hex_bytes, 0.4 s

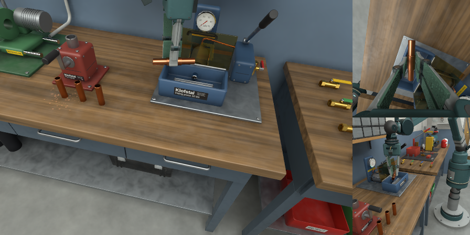R 16 363 617, -1 100 0, -17 0 99, 25. Camera 528, 5 72 69, 100 -7 0

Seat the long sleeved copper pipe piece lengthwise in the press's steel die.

58B8468A980380ABA4FFF
